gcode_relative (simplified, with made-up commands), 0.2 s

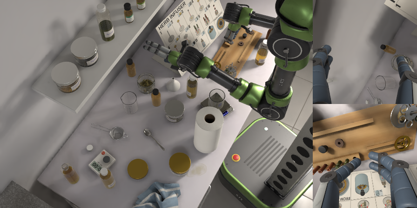R 476 -80 107, 1 7 -100, -15 99 7, 15, tips 0 -16 145, 12 16 147, -12 15 146. L 550 335 305, 92 14 -36, -27 -43 -86, 126, tips 0 75 145, 12 -74 147, -12 -74 147. Base. Camera -200 951 1588, 39 -30 -87, -68 -74 -5

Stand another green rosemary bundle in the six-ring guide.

T1 G91 G1 X11.3 Y-17.0 Z-5.0 A0.1 B-0.6 C-7.9 S14.6
